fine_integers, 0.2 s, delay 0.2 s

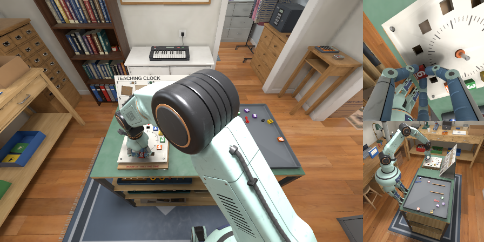R 368 402 79, -4 4 -100, 57 -82 -5, 18, tips 0 -19 146, 10 6 143, -18 9 145. Base. Head 0 50. Camera 47 210 702, 64 0 -77, 0 -100 0
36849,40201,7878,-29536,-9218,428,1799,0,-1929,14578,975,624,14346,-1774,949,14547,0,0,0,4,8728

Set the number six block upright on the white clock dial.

37107,39979,7313,-29558,-8940,677,321,0,-1267,14283,875,424,14247,-1012,184,14065,-1,0,0,16,8731
